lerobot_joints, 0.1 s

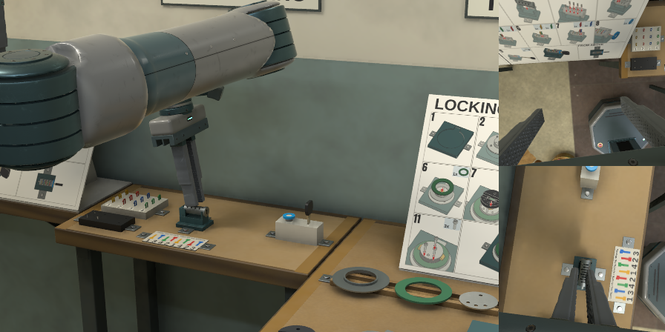R joints 93 18 -107 75 -88 84 -28, 700 -135 54, -1 -18 -98, -100 9 0, 13. L joints 114 44 -98 95 -72 97 -129, 613 272 306, 0 0 -100, 0 -100 0, 128. Torso joints 668. Camera -635 -754 590, 89 34 -31, 35 -94 -2
{"right_j1.pos": 93.1, "right_j2.pos": 17.9, "right_j3.pos": -107.4, "right_j4.pos": 74.9, "right_j5.pos": -88.0, "right_j6.pos": 83.6, "right_j7.pos": -28.3, "right_grip.pos": 10, "left_j1.pos": 114.4, "left_j2.pos": 43.6, "left_j3.pos": -98.4, "left_j4.pos": 95.1, "left_j5.pos": -71.8, "left_j6.pos": 96.9, "left_j7.pos": -128.6, "left_grip.pos": 100, "t1.pos": 668.2}

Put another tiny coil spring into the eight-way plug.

{"right_j1.pos": 93.4, "right_j2.pos": 17.9, "right_j3.pos": -107.2, "right_j4.pos": 75.0, "right_j5.pos": -87.7, "right_j6.pos": 83.9, "right_j7.pos": -28.4, "right_grip.pos": 10, "left_j1.pos": 114.4, "left_j2.pos": 43.6, "left_j3.pos": -98.4, "left_j4.pos": 95.1, "left_j5.pos": -71.8, "left_j6.pos": 96.9, "left_j7.pos": -128.6, "left_grip.pos": 100, "t1.pos": 668.3}
